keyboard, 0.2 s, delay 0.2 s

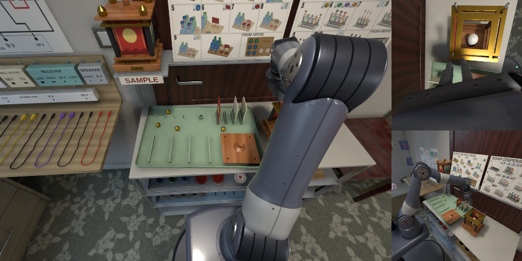R 348 467 557, 32 94 15, 42 0 -91, 21. Base. Camera 691, 0 78 62, 100 0 0

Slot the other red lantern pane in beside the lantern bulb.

> a29 f6 w9 q8
